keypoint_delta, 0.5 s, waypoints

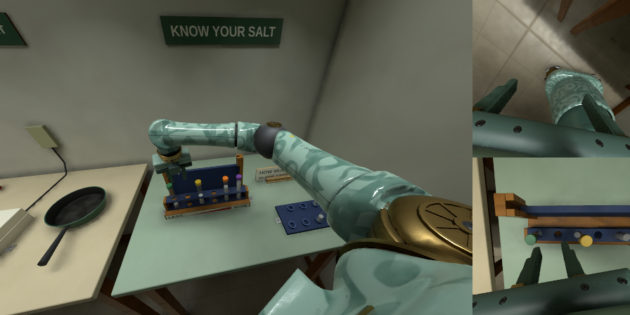R -215 410 423, -9 98 19, 92 1 40, 34. L -325 657 -57, 0 100 0, 79 0 61, 110. Base. Head -38 37. Camera 1418, 0 60 80, 100 0 0

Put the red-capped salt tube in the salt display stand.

R693504482502501499502501499 L500500500500500500500500500 B500500500 E500500
